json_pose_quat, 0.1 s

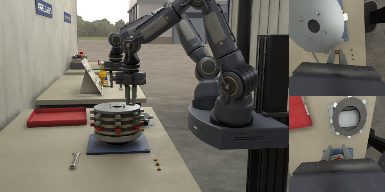R 488 -297 1039, 0 1 -100, -100 0 0, 33. L 439 50 1022, 1 0 -100, -94 35 -1, 12. Base. Camera 520 1378 1289, -10 -98 -18, -99 10 0
{"right": {"position": [0.488, -0.297, 1.039], "rotation": [0.002, -0.707, 0.707, 0.002], "gripper": 0.033}, "left": {"position": [0.439, 0.050, 1.022], "rotation": [0.002, -0.572, 0.820, -0.004], "gripper": 0.012}, "base": [0.000, 0.000, 0.000]}

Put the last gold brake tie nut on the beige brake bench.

{"right": {"rotation": [0.001, -0.706, 0.708, 0.002]}, "left": {"position": [0.402, 0.080, 1.019], "rotation": [-0.001, -0.383, 0.924, 0.001], "gripper": 0.008}}
